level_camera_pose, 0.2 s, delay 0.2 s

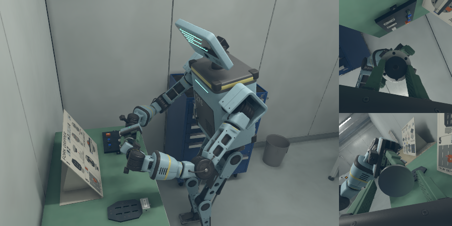R -153 842 1119, 6 -1 -100, -92 39 -6, 76. L -151 839 1092, -25 29 92, -80 -60 -2, 38. Camera 1008, 3 51 86, 100 -6 0
R462711530506499400408539494076 L462710523475529592420440498038

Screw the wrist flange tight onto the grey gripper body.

R462711529506499400408539494036 L462710523475529592420440498000
